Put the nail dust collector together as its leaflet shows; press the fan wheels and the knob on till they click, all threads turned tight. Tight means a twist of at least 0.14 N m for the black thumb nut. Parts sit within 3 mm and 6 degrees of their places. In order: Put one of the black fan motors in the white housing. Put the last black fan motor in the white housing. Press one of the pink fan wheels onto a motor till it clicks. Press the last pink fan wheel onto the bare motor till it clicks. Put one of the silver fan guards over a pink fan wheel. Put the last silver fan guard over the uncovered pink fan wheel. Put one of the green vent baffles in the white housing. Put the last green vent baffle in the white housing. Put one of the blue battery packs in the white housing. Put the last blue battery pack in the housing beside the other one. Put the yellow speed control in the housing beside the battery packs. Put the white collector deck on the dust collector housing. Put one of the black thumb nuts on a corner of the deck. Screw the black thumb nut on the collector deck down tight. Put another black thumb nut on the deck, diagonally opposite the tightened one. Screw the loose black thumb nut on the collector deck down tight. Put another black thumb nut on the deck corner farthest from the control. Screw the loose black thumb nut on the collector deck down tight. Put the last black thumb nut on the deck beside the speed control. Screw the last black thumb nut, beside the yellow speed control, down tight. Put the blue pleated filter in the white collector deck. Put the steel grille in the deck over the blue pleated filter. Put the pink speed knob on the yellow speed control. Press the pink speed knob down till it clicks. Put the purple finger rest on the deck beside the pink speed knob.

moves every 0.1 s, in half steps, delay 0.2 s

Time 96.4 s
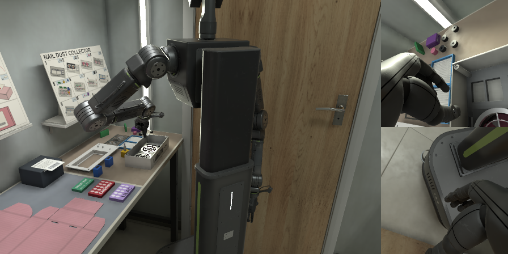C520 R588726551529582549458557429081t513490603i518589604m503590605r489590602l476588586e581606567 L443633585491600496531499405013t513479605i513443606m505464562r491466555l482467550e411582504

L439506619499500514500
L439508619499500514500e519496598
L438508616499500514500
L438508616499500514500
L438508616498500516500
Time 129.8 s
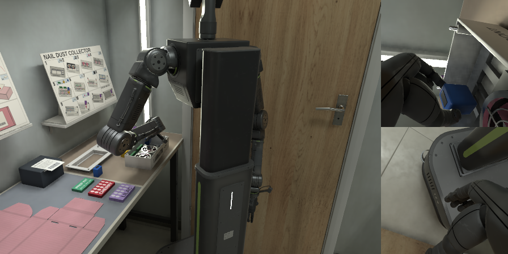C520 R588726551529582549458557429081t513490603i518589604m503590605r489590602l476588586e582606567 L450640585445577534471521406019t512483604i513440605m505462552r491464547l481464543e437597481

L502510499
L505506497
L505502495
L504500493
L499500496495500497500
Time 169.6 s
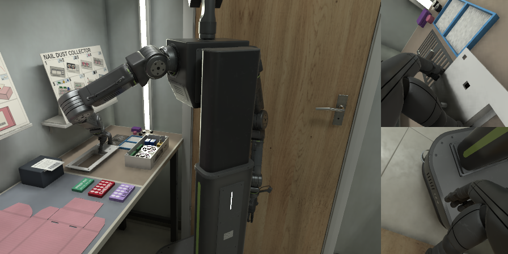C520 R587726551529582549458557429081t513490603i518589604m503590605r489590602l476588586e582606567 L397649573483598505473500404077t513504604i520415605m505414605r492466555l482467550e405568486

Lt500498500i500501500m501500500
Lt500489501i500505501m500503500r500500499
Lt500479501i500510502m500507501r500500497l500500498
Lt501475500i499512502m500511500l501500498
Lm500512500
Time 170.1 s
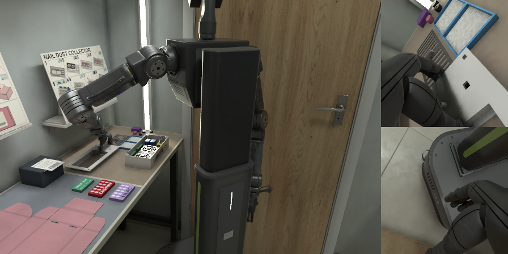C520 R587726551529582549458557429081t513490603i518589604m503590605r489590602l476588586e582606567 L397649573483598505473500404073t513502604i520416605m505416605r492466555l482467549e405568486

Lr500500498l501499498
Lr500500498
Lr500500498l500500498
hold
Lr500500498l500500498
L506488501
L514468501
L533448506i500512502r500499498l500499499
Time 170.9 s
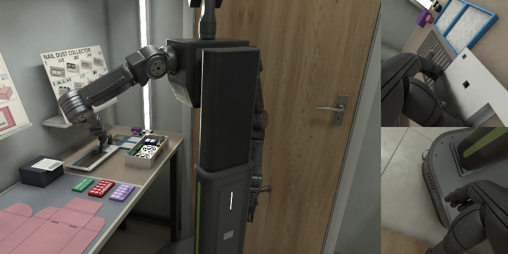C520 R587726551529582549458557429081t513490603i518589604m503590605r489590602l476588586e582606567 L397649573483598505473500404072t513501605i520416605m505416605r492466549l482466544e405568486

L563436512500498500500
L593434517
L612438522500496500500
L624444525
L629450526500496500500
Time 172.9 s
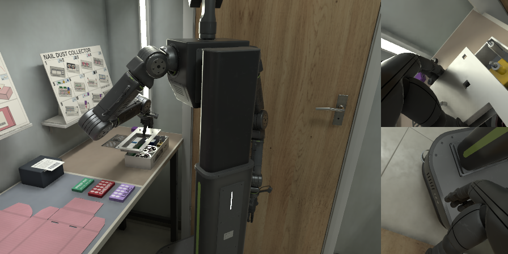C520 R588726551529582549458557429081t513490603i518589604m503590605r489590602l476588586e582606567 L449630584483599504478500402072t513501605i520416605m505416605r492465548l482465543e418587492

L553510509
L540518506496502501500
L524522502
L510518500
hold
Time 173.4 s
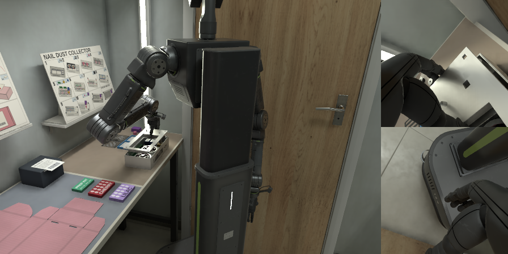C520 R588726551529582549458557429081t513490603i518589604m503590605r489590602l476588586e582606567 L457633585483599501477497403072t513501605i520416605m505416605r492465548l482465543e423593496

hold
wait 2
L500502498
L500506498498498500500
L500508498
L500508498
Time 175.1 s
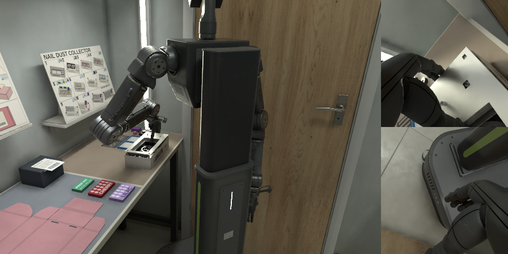C520 R588726551529582549458557429081t513490603i518589604m503590605r489590602l476588586e582606567 L458637585483598500478496403072t513501605i520416605m505416605r492465548l482465543e425594497

L500506498
L499506498500500500500
hold
L500502498502496500500t500478500i499513502r500499499l500499499
L500502498502498500500
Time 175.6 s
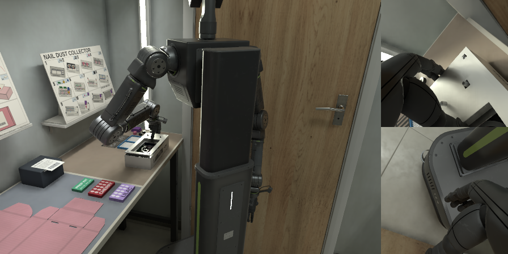C520 R588726551529582549458557429081t513490603i518589604m503590605r489590602l476588586e582606567 L458638585483599499478496403072t513501605i520416605m505416605r492465548l482465543e425594496

L499502498502504499500
L499502498
L499502498502502499500
L500502498502498500500
L500504498502498500500
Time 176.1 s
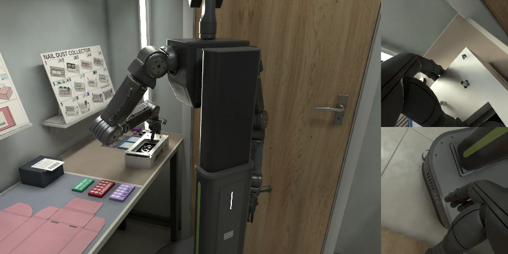C520 R588726551529582549458557429081t513490603i518589604m503590605r489590602l476588586e582606567 L458638585484599501477497403072t513500605i520416605m505416605r492465547l482464543e425594496

hold
hold
L500502498500500500500
L500500498
hold
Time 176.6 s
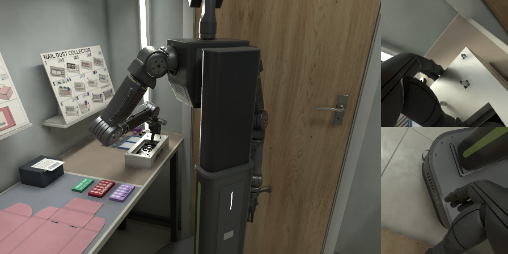C520 R588726551529582549458557429081t513490603i518589604m503590605r489590602l476588586e582606567 L458639585484599503478499402072t513500605i520416605m505416605r492465547l482464543e425594495

hold
L500500498t500489500i500507501m500506500
Lt500499500i500501500m500501500
Lt500501500i500499500m500499500
Lt500501500i500498500m500498500
Lt500501500i500498500m500498500
Lt500502500i500498499m500497500
Lt500507499i500498499m500497500r500500502l500501503
Lr500501503
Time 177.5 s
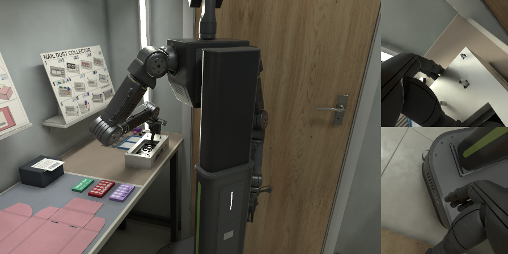C520 R588726551529582549458557429081t513490603i518589604m503590605r489590602l476588586e582606567 L458639585484599502478499402078t513504604i520412605m505413605r492465547l482464543e425594495

Li500499500r500502506l500501503
Lr500501505l501502504
Lt500501500r500500503l500501503
Lr500500502
Lr500500502l500500501
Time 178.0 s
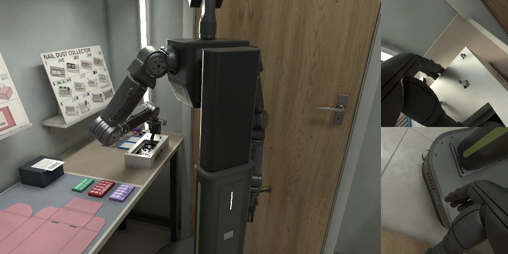C520 R588726551529582549458557429081t513490603i518589604m503590605r489590602l476588586e582606567 L458639585484599502478499402080t513510603i520411604m505411605r492466553l482467547e425594495

Ll501501502
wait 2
R500494500e500494500 L500494498
R500482500e500482500 L500482498e496478501
R500464500e500464500 L500464500e496462501
R500452500e500452500 L500452500e498450501
R500450500e499450498 L500450500e500450500
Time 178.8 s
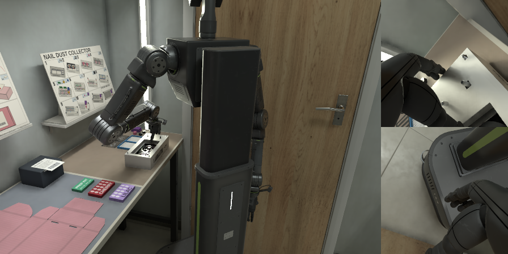C520 R588724551529582549458557429081t513490603i518589604m503590605r489590602l476588586e582603567 L458637585484599502478499402080t513511603i520411604m505411605r492466555l482468550e425591495

R500462500e499462498 L500462498e500462498
R500480498 L500480498
hold
hold
hold
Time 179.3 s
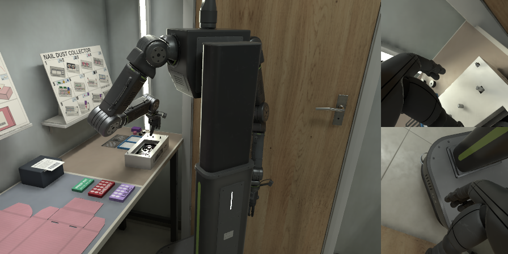C520 R588717551529582549458557429081t513490603i518589604m503590605r489590602l476588586e582596567 L458630585484599502478499402080t513511603i520411604m505411605r492466555l482468550e425584495

L493502521501498496500t500495501i500507501m500505500
L483506543501494494500t500490501i500513501m500511500
L469510575500488492500t500489501i500513500m500512500
L459514597500486490500t500487500i500511500m500512500
L453516614499482487500t500488500i500512500m500512500
L448518623500482485500t500488500i500513500m500512500
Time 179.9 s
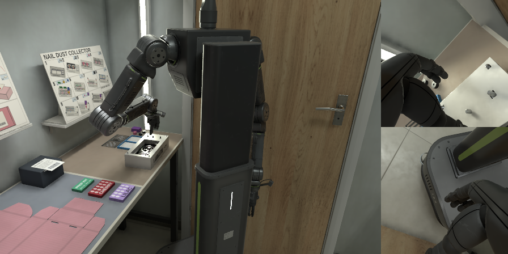C520 R588717551529582549458557429081t513490603i518589604m503590605r489590602l476588586e582596567 L455631593487599502482499402064t513500605i520425605m505422605r492466555l482468550e426586503

L448524623500480484500t500487500i500511500m500512500
L452530616501482486500t500490500i500505500m500505500
L463540590503484488500t500497500i500503500m500505500
L474544562502488492500t500497500m500503500
L486534532t500497499i499504499
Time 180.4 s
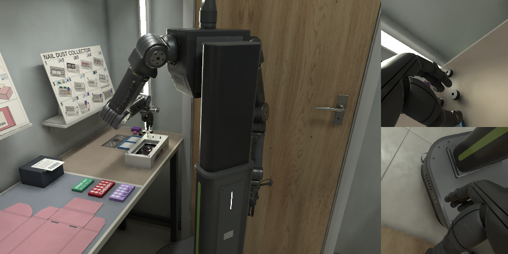C520 R588717551529582549458557429081t513490603i518589604m503590605r489590602l476588586e582596567 L445637618497600499494499400032t513483605i520439605m505437605r492466555l482468550e430586523

Lt500499500i500501500
Lt500496499i500502499m500502499
Lt500501500i500498500m500501500
hold
Lt500501501m500499501
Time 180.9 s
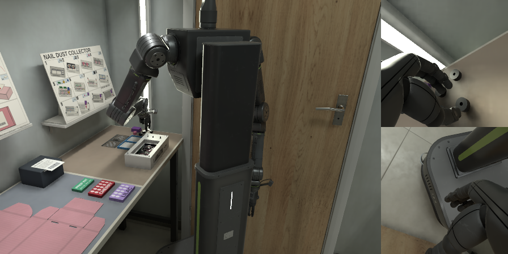C520 R588717551529582549458557429081t513490603i518589604m503590605r489590602l476588586e582596567 L442642624500600500498500400026t513480604i520441605m505441605r492466555l482468550e432586527

L500506498
L499520498
L499532498
L499540498
L500538498
L500532498
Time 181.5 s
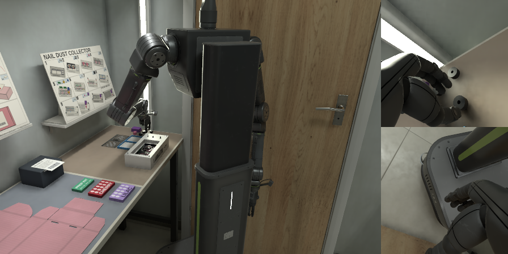C520 R588717551529582549458557429081t513490603i518589604m503590605r489590602l476588586e582596567 L442646623500600500498500400028t513481605i520440605m505440606r492466555l482468550e434587528

L500522498
hold
hold
hold
hold
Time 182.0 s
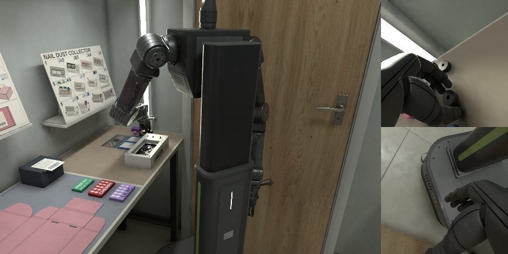C520 R588717551529582549458557429081t513490603i518589604m503590605r489590602l476588586e582596567 L442652623500600500498500400028t513481605i520440605m505440606r492466555l482468550e435587529

Lt500493500i500503501m500506500
hold
Li500504500m500506499
Lt500494500i500506500m500506500
Lt500499500i500506500m500501500
Li500506500
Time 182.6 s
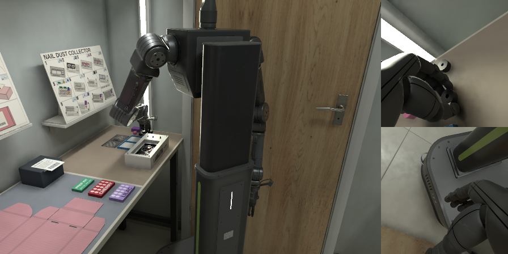C520 R588717551529582549458557429081t513490603i518589604m503590605r489590602l476588586e582596567 L442652623500600500498500400017t513475605i520445606m505446606r492466555l482468550e435587529

Lt500494498i500502499m500503498
Lt501488497i499503499m500505498r500500499l500499499
Lt501490497i500501499m500504499r500500497l500500498
Lt501490498i499503499m500504499
Lt501491497i499504498m500505498l500500498
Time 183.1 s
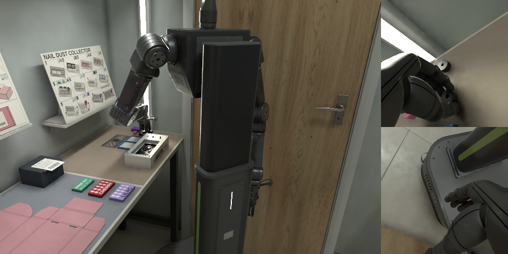C520 R588717551529582549458557429081t513490603i518589604m503590605r489590602l476588586e582596567 L442652623500600500498500400014t513473605i520446606m506447606r492466554l482467549e435587529

Lr500500498l501500498
Li499505499r500500498
Lr500500498l501500498
Lt501490497r500500498l500500498
Lr499500498
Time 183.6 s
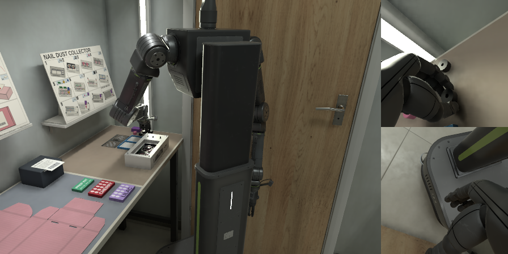C520 R588717551529582549458557429081t513490603i518589604m503590605r489590602l476588586e582596567 L442652623500600500498500400014t513473604i520446606m506447605r492466551l483467546e435587529

L500496498500498500500i499505498m499506498l500499499
L502480492502494500500r500499498l500499499
L502462484502488500500l500499499
L506448467500476500500t501489497r500499499l500499499
L508442451500466500500i500505499l500499499
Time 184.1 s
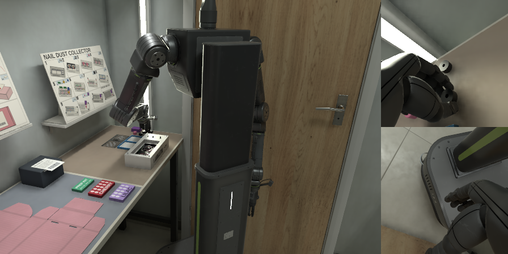C520 R588717551529582549458557429081t513490603i518589604m503590605r489590602l476588586e582596567 L442649623500600501501501400013t513473604i520446605m505448605r492466548l482466544e435588527

L510444435500458500500t501488497i499506499r499499499
L512448427501456502500l500499499e516522428
L512452420501454502500i499506498r500499499
L512456420501454502500
L513460423500456500500
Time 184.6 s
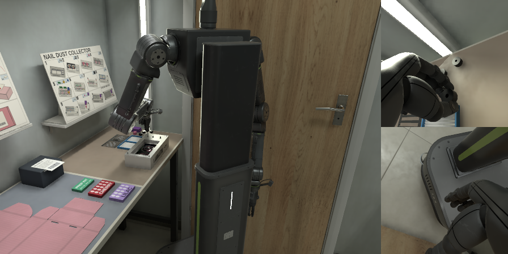C520 R588717551529582549458557429081t513490603i518589604m503590605r489590602l476588586e582596567 L444638610499600501528502404013t513473605i520446606m505447605r491464547l482465543e437592513

L512464427500458500500
L512472437500466500500
L508478451500474502500
L506486468500484502500
hold
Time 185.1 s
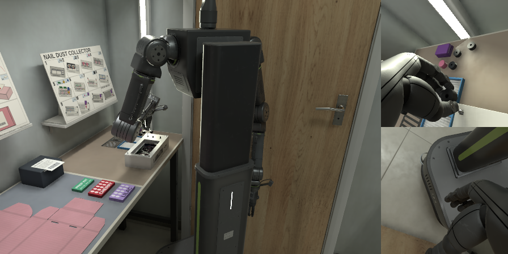C520 R588717551529582549458557429081t513490603i518589604m503590605r489590602l476588586e582596567 L447631596499600502553503415013t513473605i520446605m505447605r492464547l482465543e444595502

L501498494498496500500
hold
hold
hold
hold
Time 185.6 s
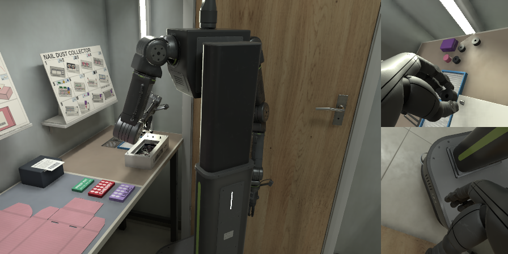C520 R588717551529582549458557429081t513490603i518589604m503590605r489590602l476588586e582596567 L447630595498600501557502418013t513473605i520446605m505447605r492464547l482465543e445596501

L500500498
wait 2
L500502498
L500506498
L500510498500500502500
L502512499
L502512500
L500512500
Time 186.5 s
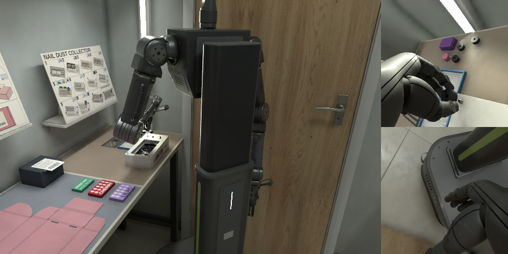C520 R588717551529582549458557429081t513490603i518589604m503590605r489590602l476588586e582596567 L447631595498600501557502418013t513473605i520446605m505447605r492464547l482465543e445596501

L500512498
L500512498
L500512498t500489496
L500512500
L500510500
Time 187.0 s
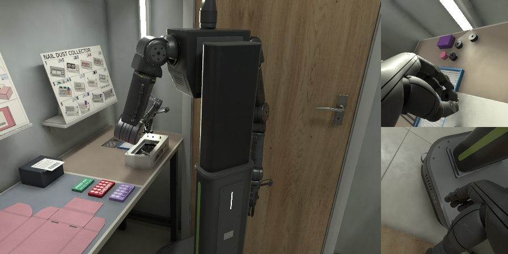C520 R588717551529582549458557429081t513490603i518589604m503590605r489590602l476588586e582596567 L447634595498600501557502418013t513473605i520446605m505447605r492464547l482465543e446596501

hold
hold
L499500498
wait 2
L499500498499502498500t501487496i498507498m500507497
L499500498499512496500t501486496i498508498
L499500498499548496500
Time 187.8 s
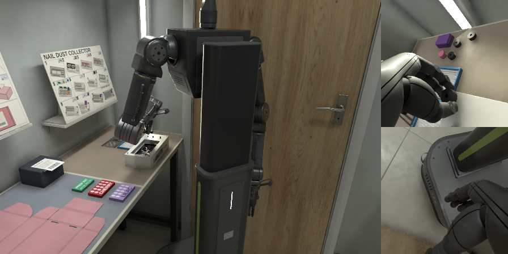C520 R588717551529582549458557429081t513490603i518589604m503590605r489590602l476588586e582596567 L447635595498600501556502417013t512473604i520446605m505448605r492464547l482465543e446596501

L499500498499588498500
L499500498498618500500e363428496
L499500498500630498500
L499500496500632498500
L497500495499632498500
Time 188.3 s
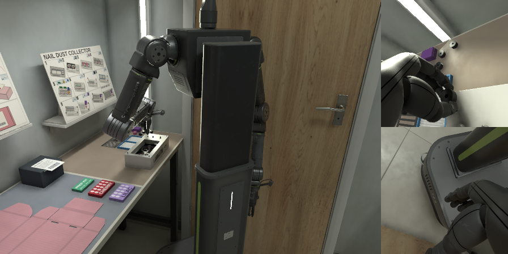C520 R588717551529582549458557429081t513490603i518589604m503590605r489590602l476588586e582596567 L447636595499600500510500401013t512473605i519447605m504448605r492464547l482465543e427586500

L497500495499632498500e425426568
L497500497499632498500
L497500497501634496500
L499500498501636496500
L501500496501636496500e512482610
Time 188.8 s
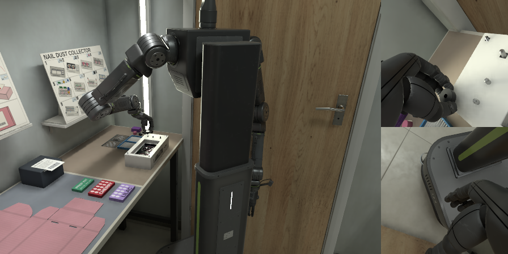C520 R588717551529582549458557429081t513490603i518589604m503590605r489590602l476588586e582596567 L447636595498600499425498434012t511472604i519447605m504447605r492464547l482465543e412573514

L501500496499636496500t503487496i499508497m501509497e512462625
L501500496499636498500e513440637
L500498498498630500500e520430635
L497498497498592500500t505485495i499505498m500507497
L497498497498550501500
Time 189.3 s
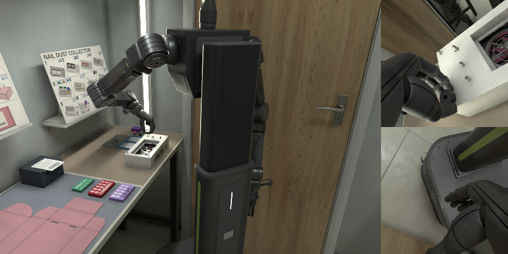C520 R587717551529582549458557429081t513490603i518589604m503590605r489590602l476588586e582596567 L447636595501600501403500524013t511474605i519448605m505448605r492464547l482465543e414564538

hold
hold
L498500493500502500500
hold
hold
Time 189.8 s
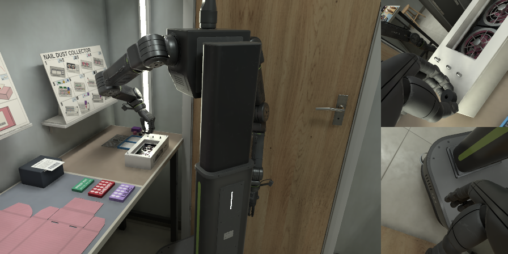C520 R588717551529582549458557429081t513490603i518589604m503590605r489590602l476588586e582596567 L447636595500600500415500552013t512473605i519447605m505448605r492464547l482465543e416561545

hold
L499498498
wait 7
L499500496500498500500t502490497i499505499m500505498
L498500493500488500500t501497500i500501500m500501500e491494494
L498500493500452500500t500501500i500499500m500499500
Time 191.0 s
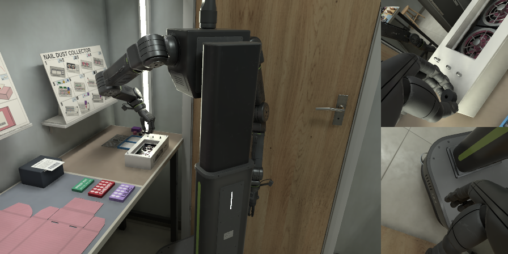C520 R588717551529582549458557429081t513490603i518589604m503590605r489590602l476588586e582596567 L447636595501600500415501553013t513473605i519447605m505448605r492464547l482465543e416561545

L498500493500412500500t500501500i500498500m500499500
L500500494500382500500t501502500i500498500m500498500
L499498496500370500500t501502500i500497500m500498500e449496399
L499498496502366499500t501503500m500497500
L500498498502364499500i500499500
